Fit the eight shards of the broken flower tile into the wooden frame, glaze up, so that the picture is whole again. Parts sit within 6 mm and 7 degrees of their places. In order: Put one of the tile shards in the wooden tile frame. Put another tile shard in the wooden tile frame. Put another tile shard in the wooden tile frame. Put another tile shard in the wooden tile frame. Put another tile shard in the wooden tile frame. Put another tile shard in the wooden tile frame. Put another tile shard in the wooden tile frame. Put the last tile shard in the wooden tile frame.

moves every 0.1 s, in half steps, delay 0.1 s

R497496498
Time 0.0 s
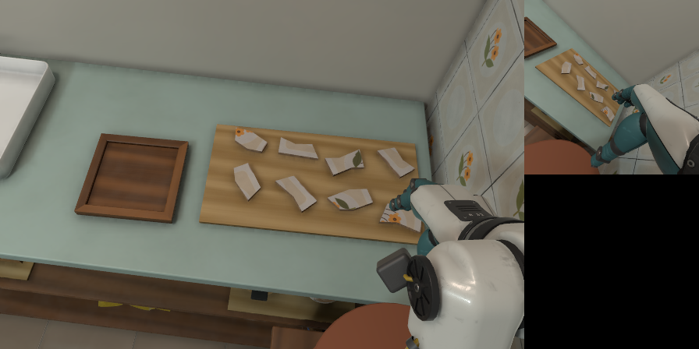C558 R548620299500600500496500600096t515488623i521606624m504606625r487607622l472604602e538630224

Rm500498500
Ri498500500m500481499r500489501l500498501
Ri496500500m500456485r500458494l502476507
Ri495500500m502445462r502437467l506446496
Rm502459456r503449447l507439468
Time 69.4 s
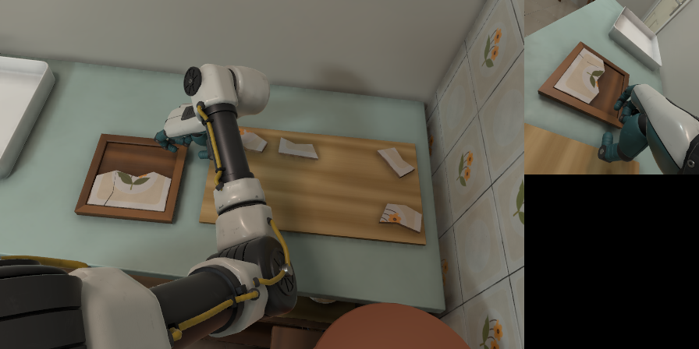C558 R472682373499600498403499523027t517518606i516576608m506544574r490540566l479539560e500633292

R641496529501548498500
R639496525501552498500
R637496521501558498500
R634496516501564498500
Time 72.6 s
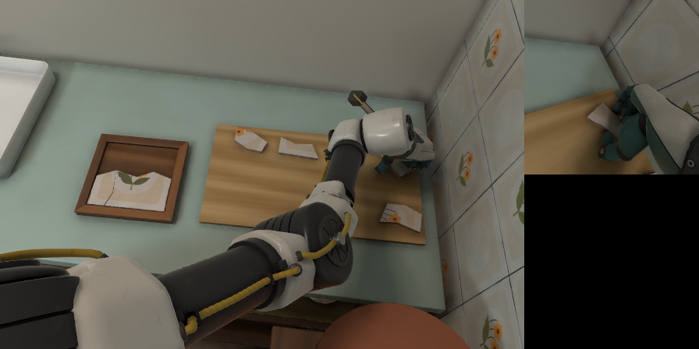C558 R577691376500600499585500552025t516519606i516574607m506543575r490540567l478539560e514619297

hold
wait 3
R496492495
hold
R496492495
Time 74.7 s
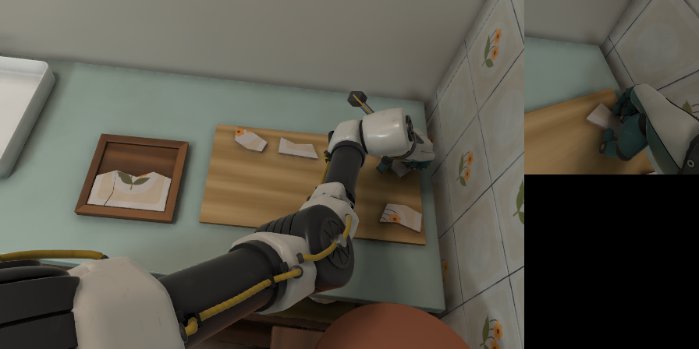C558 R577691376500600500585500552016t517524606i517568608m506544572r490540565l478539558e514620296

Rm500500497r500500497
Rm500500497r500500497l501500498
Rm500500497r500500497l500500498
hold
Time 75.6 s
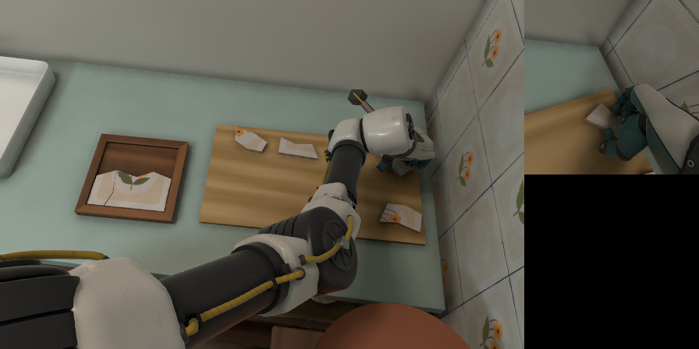C558 R577690376500600500585500552016t517525607i518567608m506544565r490541558l479540553e515619295

R479454502498474499500m500501499r500501499l500501499
R461464505500454500500
R439478511500428500500
R419488514498408499500r499501499
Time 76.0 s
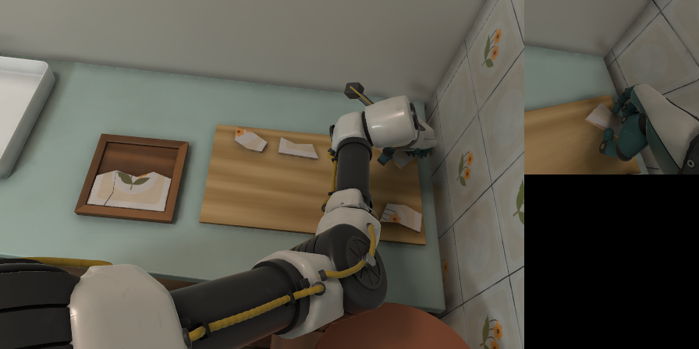C558 R573683377501600499576500565016t517525607i518567608m506544563r490542556l478542551e523617287

R412494514498402499500
R412496514500406500500
R410496512500410500500
R406496512500410500500
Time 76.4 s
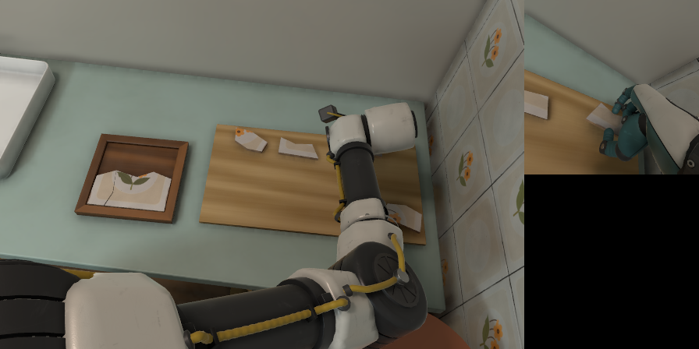C558 R557682379503600499524501597016t517525607i518567608m506545563r490543556l478542551e529612281

R402494511500410500500
R394494510502410501500
R388494508502412501500
R386496504502418501500
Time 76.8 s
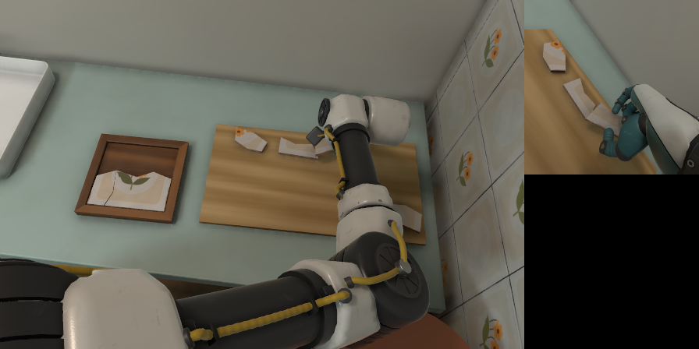C558 R539682381504600500466501594016t517525607i518568608m506545563r490543556l478542551e529611284

R386496502500424500500
R384496500500432500500
R383494499502436501500
R382496496502444501500
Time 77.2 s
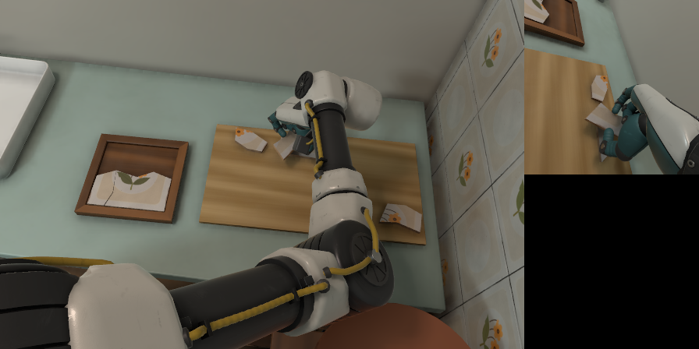C558 R518682382504600503424501565016t517525607i518568608m506545563r490543556l478542551e522616290

R383496492503450500500
R380496490501456498500
R382496486500462500500
R380496487500468500500
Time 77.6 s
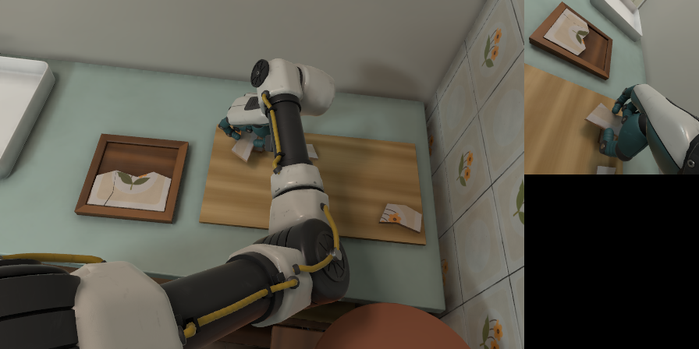C558 R495682380503600506406501534016t517525607i518567608m506545563r490543556l478542551e512624293

R379498484502474501500
R382496481502480501500
R389498481502486501500
R408500483500492500500
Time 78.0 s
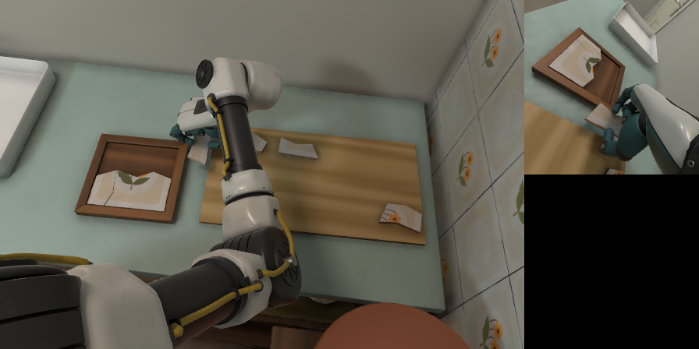C558 R472682377501600507401500516016t517525607i518567608m506545563r490543556l478542551e499632294

R431504485500496500500
R457510490
R478514493
R491514496
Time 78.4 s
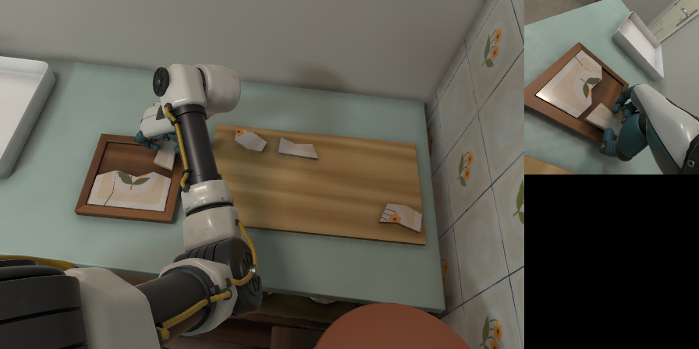C558 R458683375501600507401500512016t517525607i518567608m506545563r490543556l478542551e489637293

R497508498
R498504499503500500500
hold
hold
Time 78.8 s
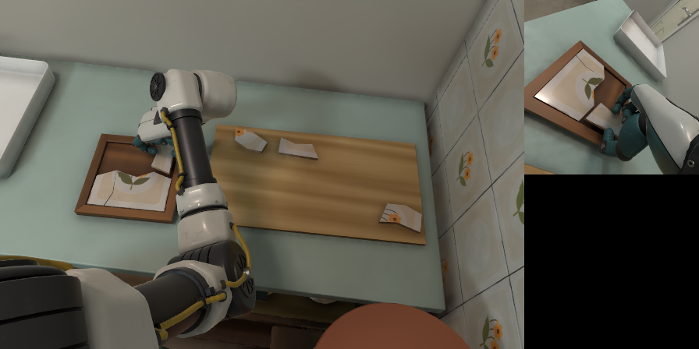C558 R456686374501600507401500512016t517525607i518567608m506545563r490543556l478542551e487638292

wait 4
R500498500
hold
hold
hold
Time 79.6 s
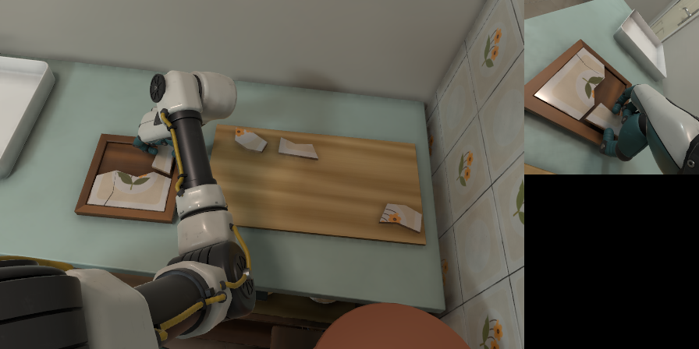C558 R457686375501600508401500512016t517525607i518567608m506545563r490543556l478542551e487638292

hold
R500496497497500500500
R500500497
R498504499
R497508498
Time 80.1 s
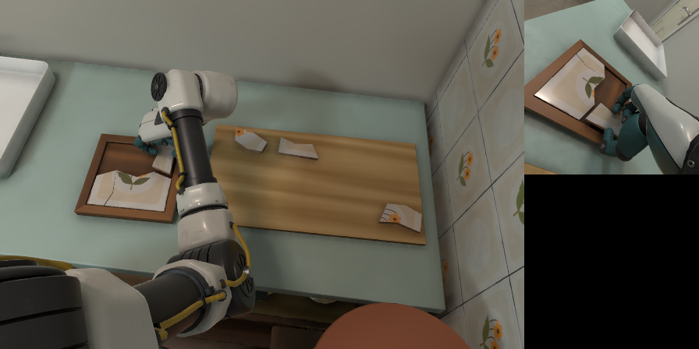C558 R457686374501600507401500512016t517525607i518567608m506545563r490543556l478542551e487638293

R497508498
R501508496
R503504492
R504500491
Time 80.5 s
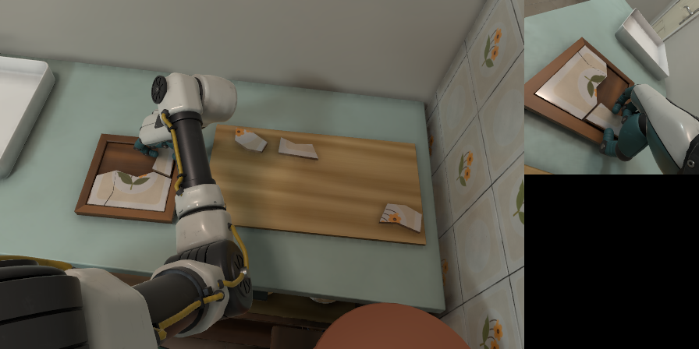C558 R456689374501600507401500512016t517525607i518567608m506545563r490543556l478542551e486638293

R502500494493500500500
R500504497484500501500
R500504500486500502500
hold
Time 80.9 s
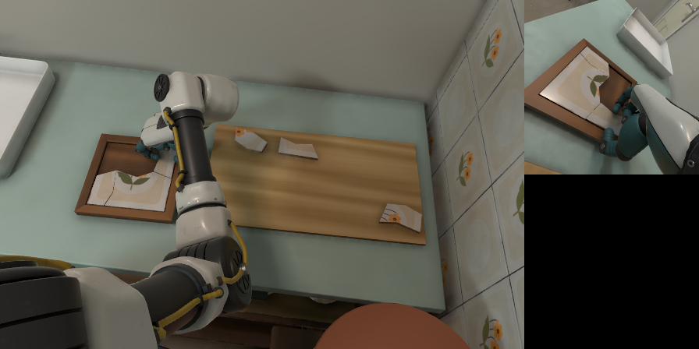C558 R457690373500600500401500512016t517525607i518568608m506545563r490543556l478542551e486638294

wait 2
Rt502506498i501492497
Rt500502499i500497499
Rt500499500i500501500
Rt500497501i500503500
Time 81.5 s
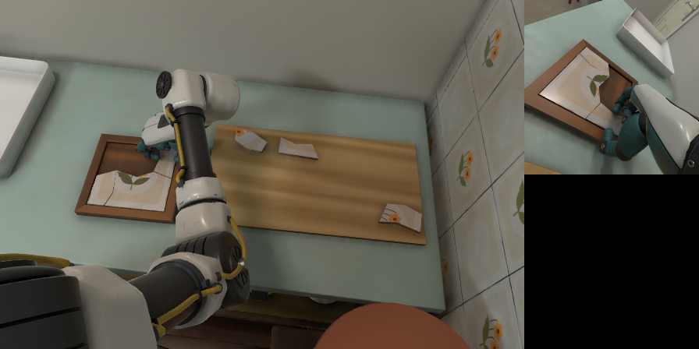C558 R457690373500600499401500512016t517525607i518568608m506545563r490543556l478542551e486637295

Rt500494500i500505500
Rt498492501i499510500m500499505r500499502l500499501
Rt498494500m500499506r500498506l501498505
Rt499497500i499505499m500500507r500499505l501499504
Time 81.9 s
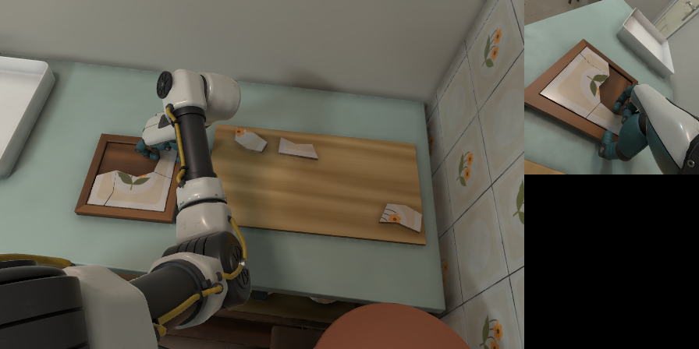C558 R457690373500600499401500512025t516519607i517573608m506544564r490542556l478541551e486637295

Rm500500506r500499503l501498504
Rm500500505r500500502l500499504
Rr500500502l500499504
Rm500500502r500500502
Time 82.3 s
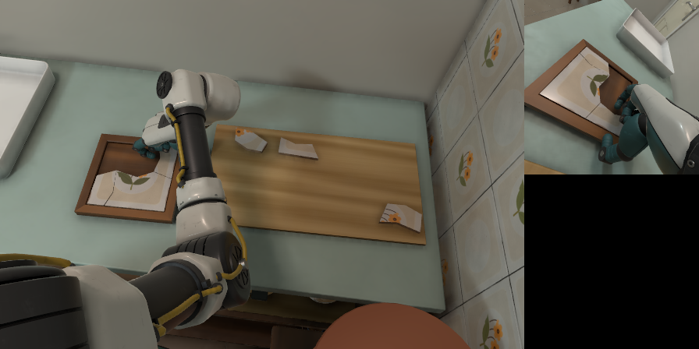C558 R457690373500600499401500512030t515516607i516578607m506544572r490541561l478539556e486637295

Rr500500502
R498490499r500500502
R498480499r500500502
R501468498500502500500
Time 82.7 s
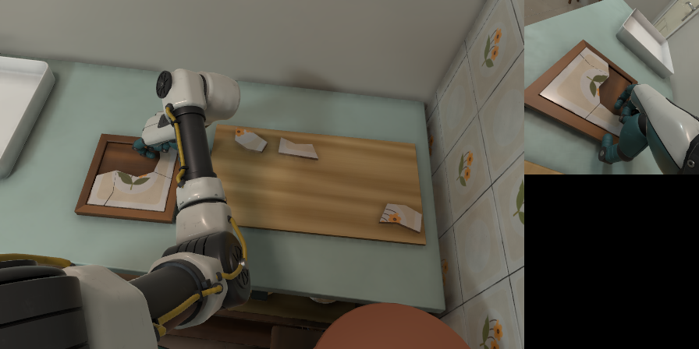C558 R457689373500600499401500512030t515516607i516578607m506544574r490541564l478539559e486637295

R503460500500506500500
R508462506500516500500
R515470516500528500500
R527482528500546500500
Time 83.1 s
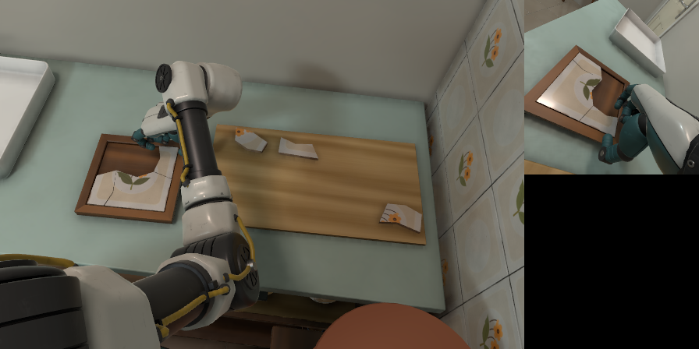C558 R459683374500600499402500519030t515516607i516578607m506544574r490541565l478539559e488637295

R535490537501560498500
R545496544501572498500
R546496545501578498500
R541496541501572498500
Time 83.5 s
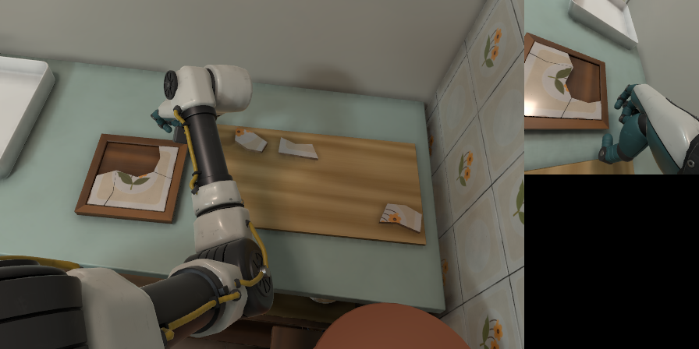C558 R466682382500600499418501557030t515516607i516578607m506544574r490541565l478539559e493636292

R535496537503562500500
R525498527503544500500
R515498516501528498500
R505498506501514498500
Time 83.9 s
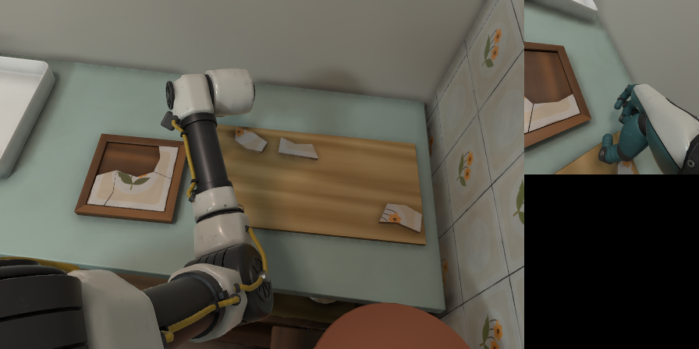C558 R472682389499600499445500583030t515516607i516578607m506544574r490541565l478539559e493637291

R502496501
hold
hold
hold
B499503496
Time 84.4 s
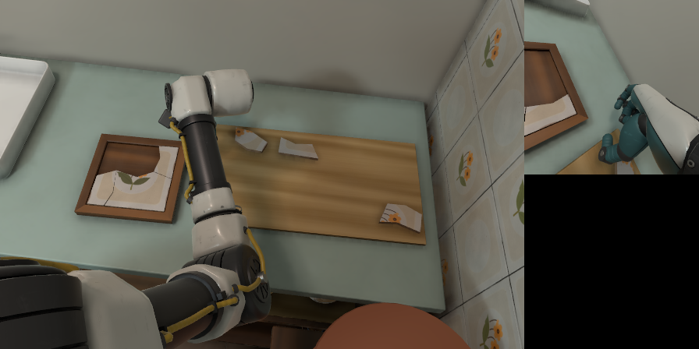C558 R473682390500600500448500585030t515516607i516578607m506544574r490541565l478539559e492637291

B495511483
B491521466
B489528456
B489528458
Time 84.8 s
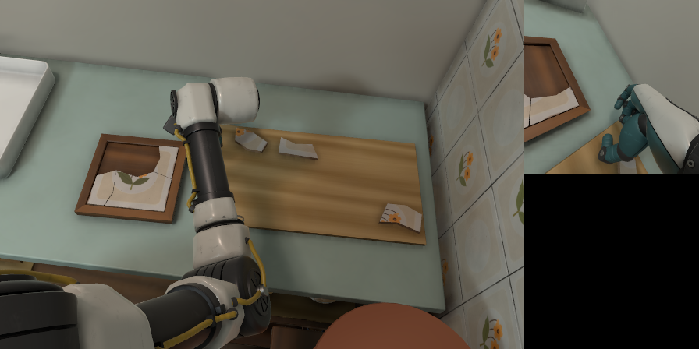C558 R477682385500600499452500588030t515516607i516578607m506544574r490541565l478539559e491637284

B492519470
hold
hold
hold
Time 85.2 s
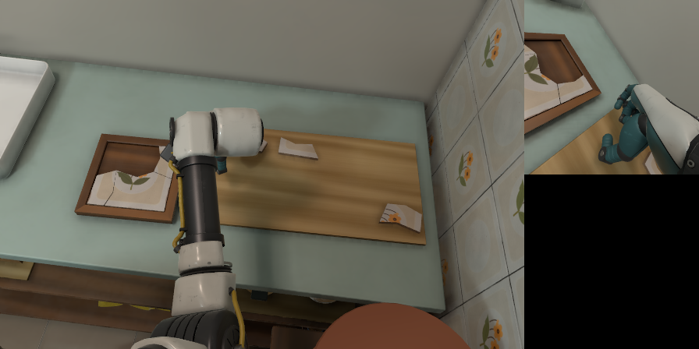C558 R480680371500600501460500592030t515516607i516578607m506544574r490541565l478539559e487637272

hold
hold
hold
hold
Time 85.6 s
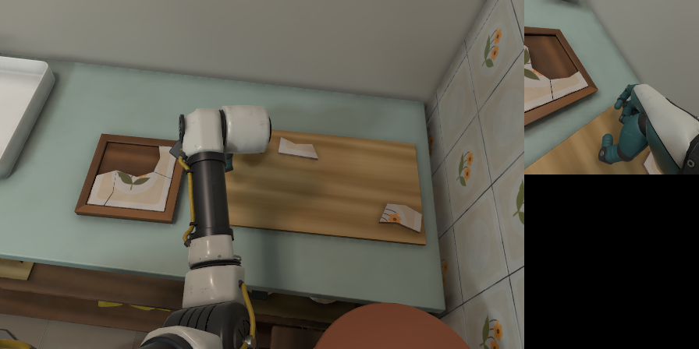C558 R483682374500600500460500592030t515516607i516578607m506544574r490541565l478539559e487637273

hold
hold
hold
hold
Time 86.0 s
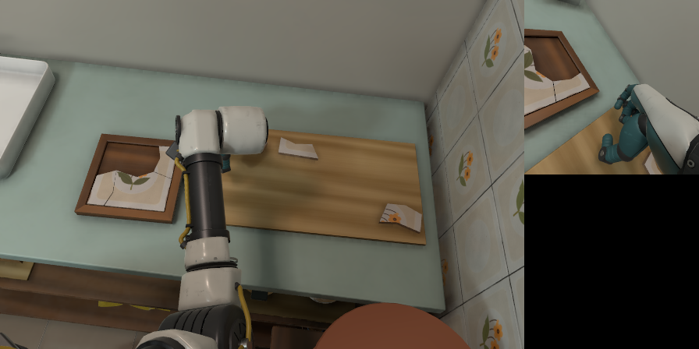C558 R482682373500600500460500592030t515516607i516578607m506544574r490541565l478539559e487637272

R503496502500508500500
R510496507500518500500
R523496520500538500500
R535496529501554498500
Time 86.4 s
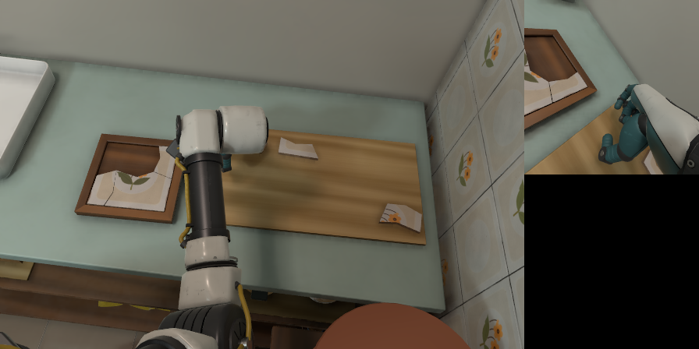C558 R483682374500600500463500593030t515516607i516578607m506544574r490541565l478539559e487637273

R545496539501574498500
R553498543501584498500
R550498543501582498500
R545500537501570498500
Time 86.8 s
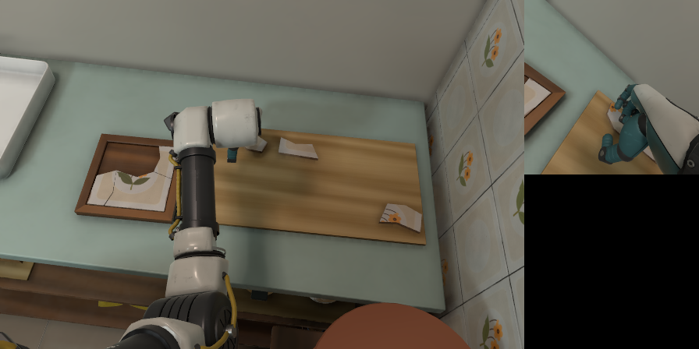C558 R492682381500600500509500600030t515516607i516578607m506544574r490541565l478539559e481638278

R531500526501550498500
R521498516501534498500
hold
hold
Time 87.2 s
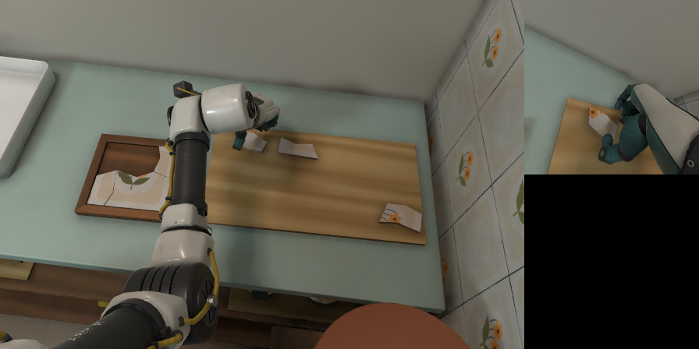C558 R499682387499600500544500590030t515516607i516578607m506544574r490541565l478539559e476635285

hold
hold
hold
R500508500498502499500
R501518498
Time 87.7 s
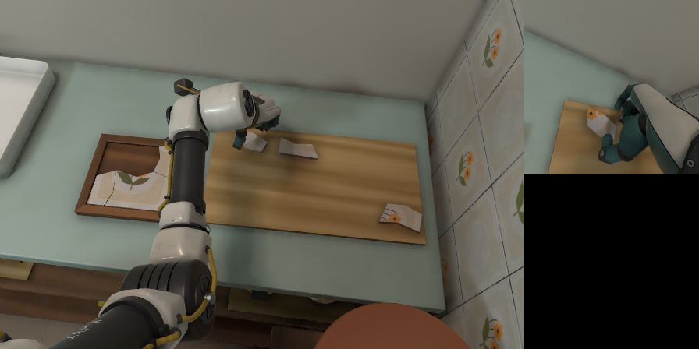C558 R499682387500600500546500589030t515516607i516578607m506544574r490541565l478539559e475635286

R501526498
R500530497
R498528499
R498522499
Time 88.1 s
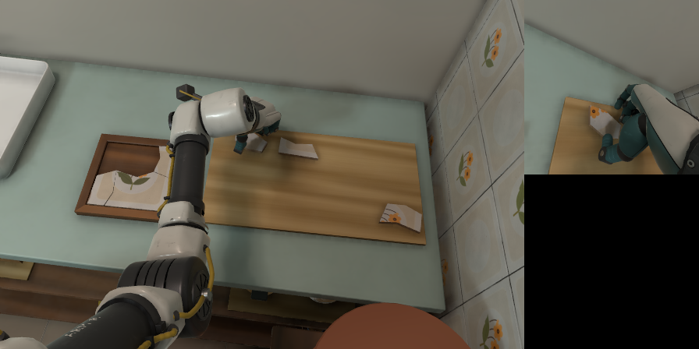C558 R499688388500600499547500588030t515516607i516578607m506544574r490541565l478539559e474635287

R498512499
R500506497
hold
R498498499
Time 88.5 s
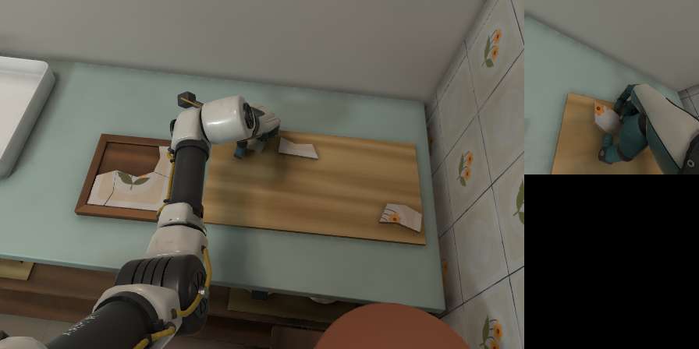C558 R499692388500600500547500588030t515516607i516578607m506544574r490541565l478539559e473635287

hold
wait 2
R498494496t501504499i500495500
hold
R500494497t501506499i500495500
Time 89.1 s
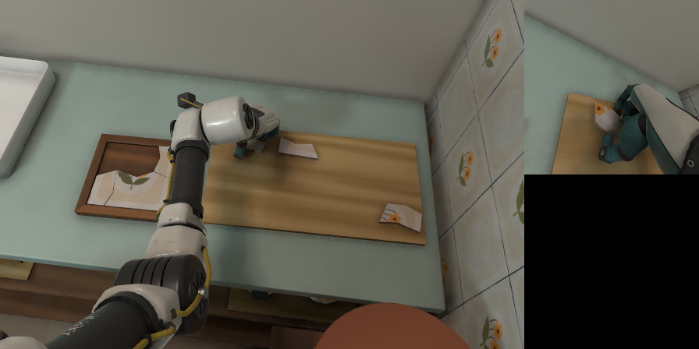C558 R499692388500600500547500588027t516518607i516576607m506544574r490541565l478539559e473635287

Ri501495500
Ri500495500
Rt500498500i500499500
Rt500502499i501496498m500500498r500500499l501500499
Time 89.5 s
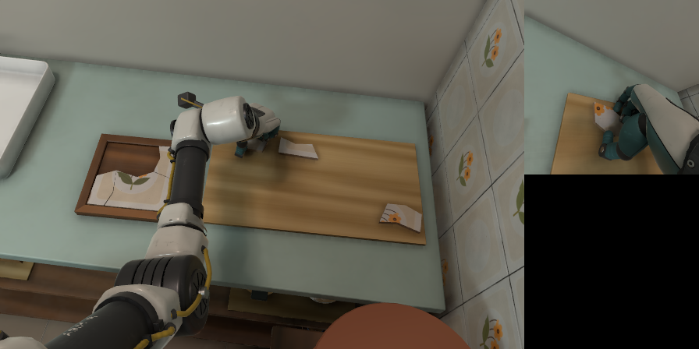C558 R500691388500600500547500588022t516521607i517572608m506544574r490541565l478539559e473635287

Rt500506498i501494497m500500497r500500497l501501497
Rt500508498i501493497m500500497
Rt501508498i501491497m500500497r500500497
Rt501509498m500500497r500500497l501501498
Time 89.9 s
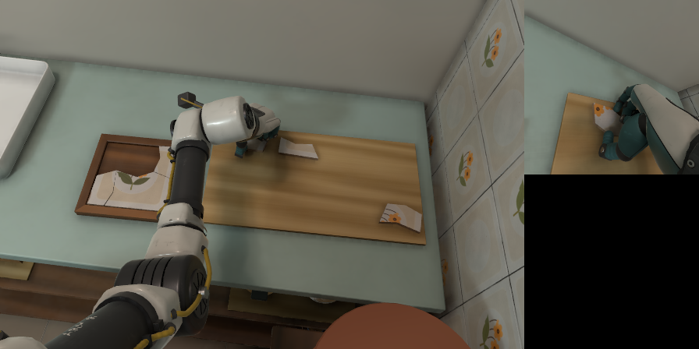C558 R500691388500600500547500588022t516521606i517572607m506544571r490541563l479540557e473635287

Rm500500497l501501498
Rm500500497r500500497l500500498
R498492499m500500497l500500498
R498482499m500500497r500501497l500500498
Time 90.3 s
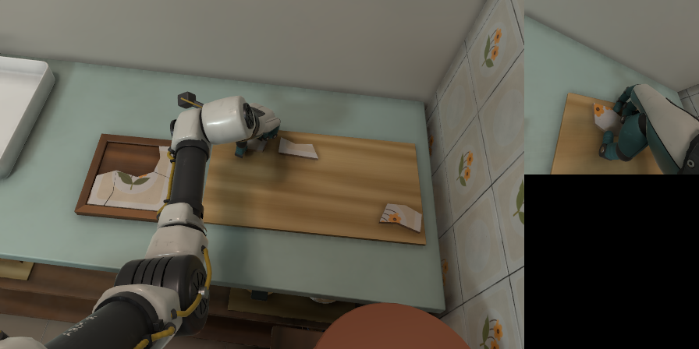C558 R500691388500600500547500588022t516521607i517572607m506544567r490541560l479540554e473635287

R497470498
R495458496498496499500m500500497r500501498l500501498
R486456495498488499500
R473460492500474497500
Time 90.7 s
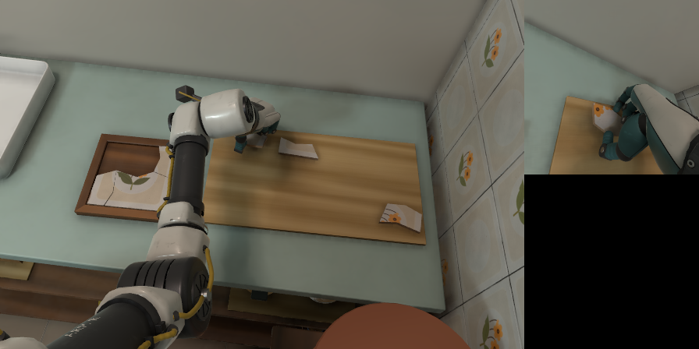C558 R499686388501600499546500589022t516521607i517571607m506544564r490542557l478541552e474635287

R455472486500454497500m500501499r500501499
R438482483500436497500
R423492479500420497500
R413496479500412497500
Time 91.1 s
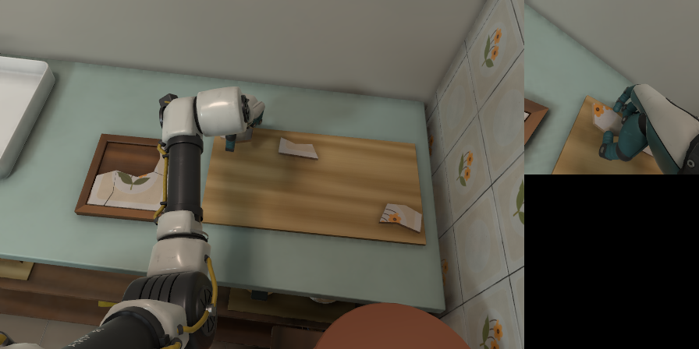C558 R490682385503600500514500599022t516521607i517571607m506545562r490542556l478541551e476637282

R408496476501406498500
R407496477501404498500
R408496476501404498500
R407496477501404498500
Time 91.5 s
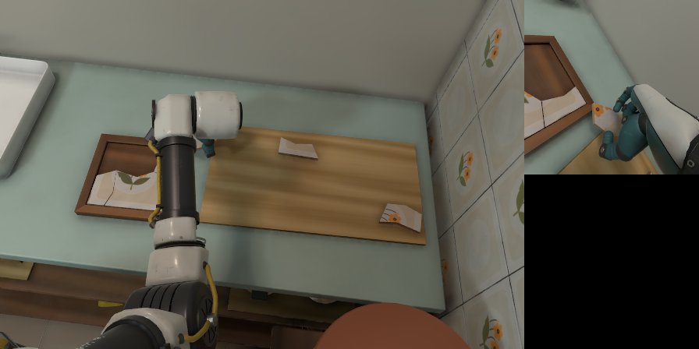C558 R473682381505600502454500589022t516521607i517571607m506545562r490542556l478541551e476638280

R408496476502406501500
R410496477502408501500
R420496480502416501500
R432500484502430501500
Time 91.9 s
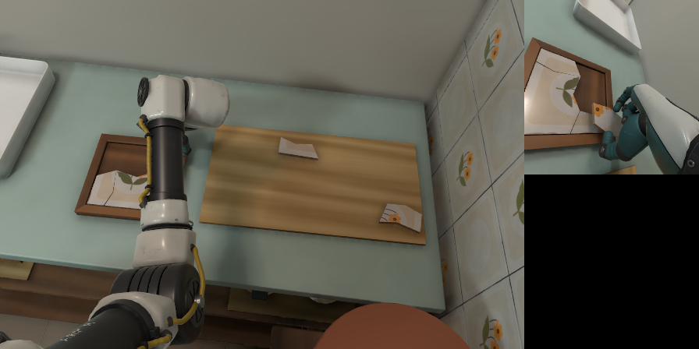C558 R456682376503600507411500545022t516521607i517571607m506545562r490542556l478541551e472636285

R452506487502450501500
R468512489500470500500
R485514494500486500500
R492512497500494500500
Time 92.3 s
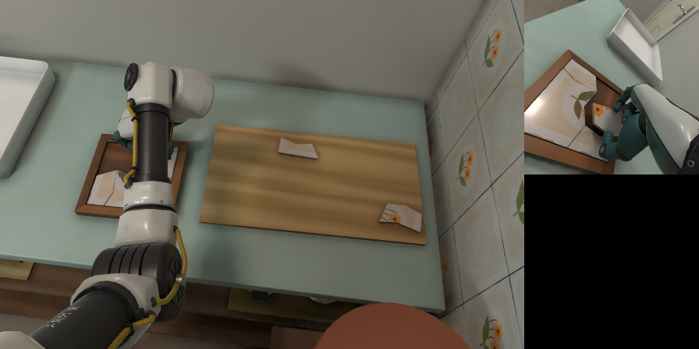C558 R447684374501600508401500516022t516521607i517571607m506545562r490542556l478541551e466634291

R497508498
R498502499
hold
hold
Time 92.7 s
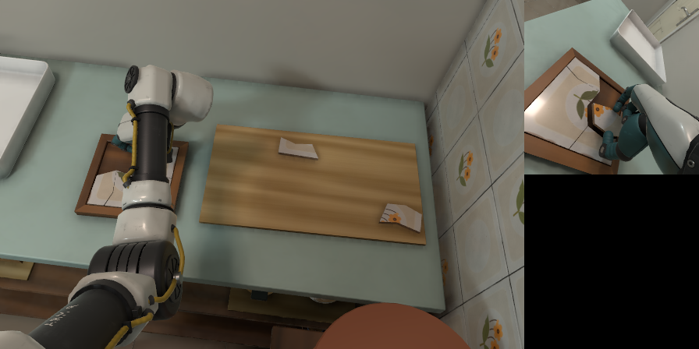C558 R447686374501600508401499514022t516521607i517571607m506545562r490542556l478541551e465634291

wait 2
R498498499501502498500
R498500499
R497504498501502498500
R500506497
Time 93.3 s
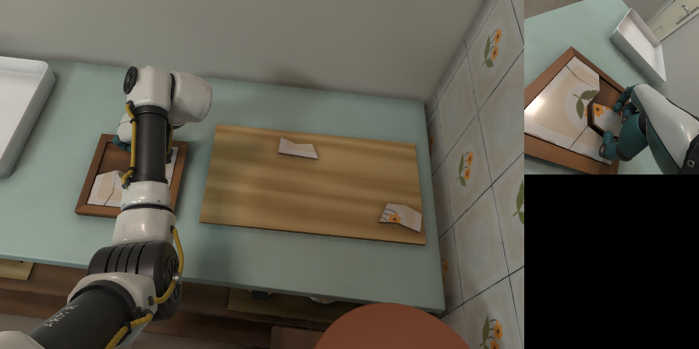C558 R447686374501600509401500515022t516521607i517571607m506545562r490542556l478541551e465634291

R500508497
R500508497
R501506496
R504502491
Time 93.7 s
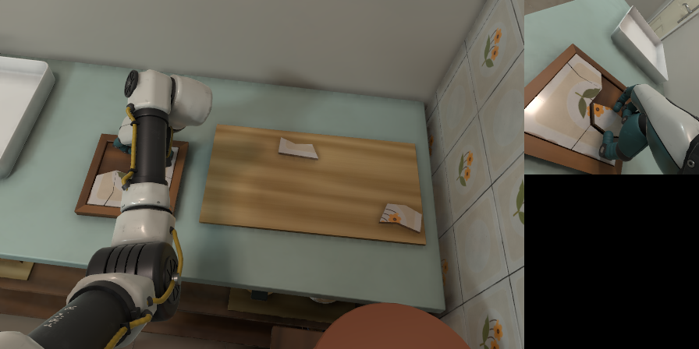C558 R447689374502600509401500516022t516521607i517571607m506545562r490542556l478541551e464634291

R504498491497500500500t502509496i501491498
R502500494489500502500
R498500499486500502500
R498498499490500500500
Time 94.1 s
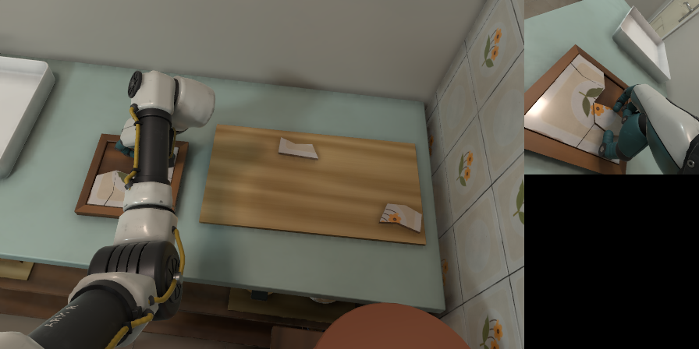C558 R448689373501600506401500516022t517521606i516572608m506545562r490542556l478541551e465634291

R498496499
hold
hold
Rt500506498i501492497
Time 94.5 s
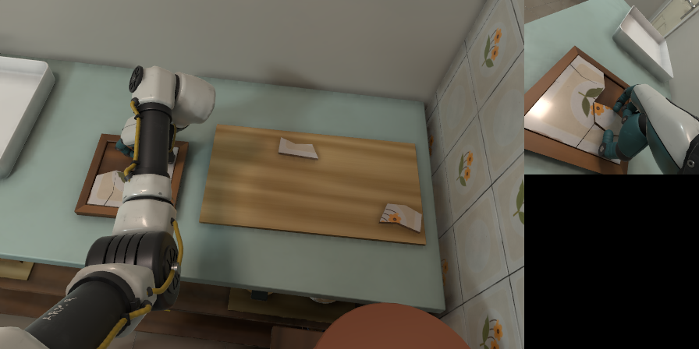C558 R448690373501600502401501516022t517522606i516572609m506545562r490542556l478541551e464632294

Rt500502499i500497499
Rt500499500i500501500
Rt499497500i500503500
Rt499495501i499506500
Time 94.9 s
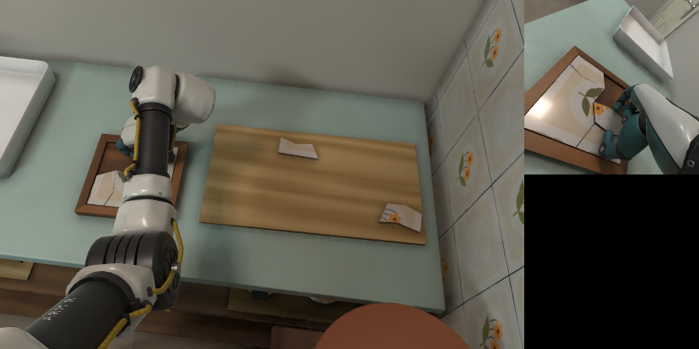C558 R448690373501600502401501516022t517521606i516573609m506545562r490542556l478541551e464632294

Rt499495501i499506499m500499505r500500503l500500503
Ri500503499m500499506r500499504l500499503
Rm500501507r500498507l501498506
Rm500500506r500499504
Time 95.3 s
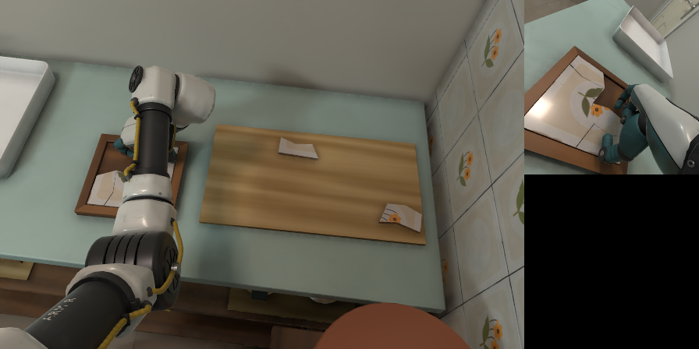C558 R448689373501600502401501516030t516516607i516579608m506544567r490542559l478541554e464632294

Rm500500505r500500503l500500503
R498494499m500499504r500500502l500500502
R498488499r500500502l500500502
R500480497r500500502
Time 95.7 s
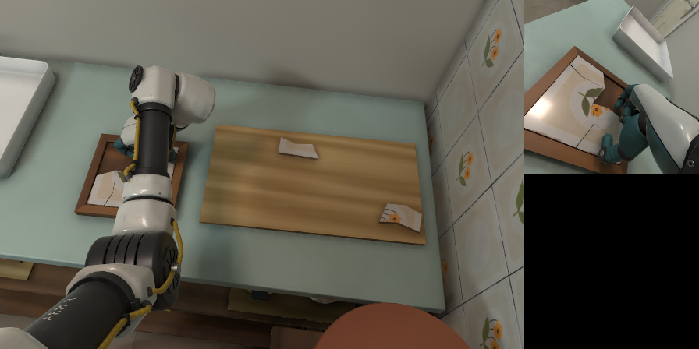C558 R448689373501600502401501516030t516516607i516579608m506544574r490541564l478540558e464632294

R502470497r500500502
R509464494r500499501
R526464492
R551474486
